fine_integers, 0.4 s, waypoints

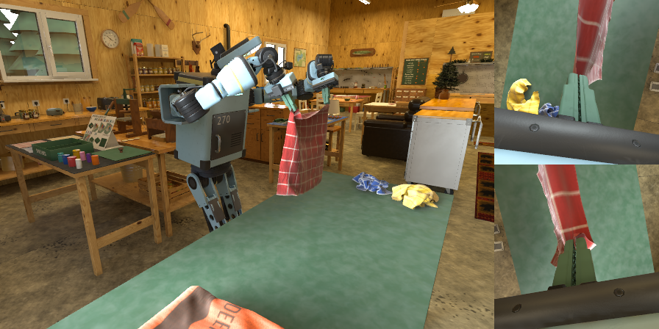R 538 -158 1259, 30 42 -85, 94 0 33, 2. L 539 155 1259, 31 -43 -85, -94 0 -34, 1. Base. Camera 1079 -1143 1374, -59 76 -29, 79 61 -2
53806,-15764,125853,-20168,-21686,-8260,177,53877,15549,125901,20065,-21785,8386,50,0,0,0

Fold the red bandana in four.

53777,-15870,125877,-20161,-21695,-8286,28,53845,15454,125952,20072,-21799,8386,0,-1774,-6779,-2
